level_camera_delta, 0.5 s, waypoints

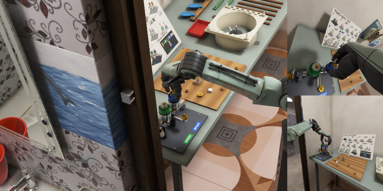R -17 1203 1283, -2 100 5, -39 -6 92, 33, tips 20 30 149, 31 82 150, 8 82 150, -13 48 79. Camera 1347, -7 68 73, 99 10 0

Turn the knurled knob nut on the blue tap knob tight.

R500500500500450499498t500501500i501500500m500500500r500500500
